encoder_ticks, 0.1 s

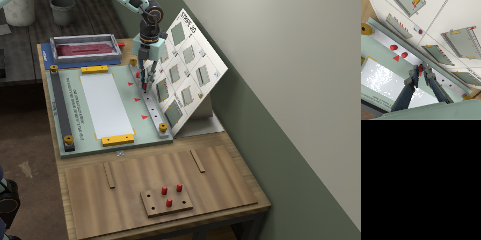R joints -31 60 -25 72 27 54 129, 619 176 70, 0 0 -100, 79 -62 0, 14. Torso joints 428. Base. Camera 241 -1023 943, 32 71 -63, 94 -32 12
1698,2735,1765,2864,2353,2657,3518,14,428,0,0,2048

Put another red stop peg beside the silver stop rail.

1699,2739,1767,2864,2355,2654,3516,0,428,0,0,2048
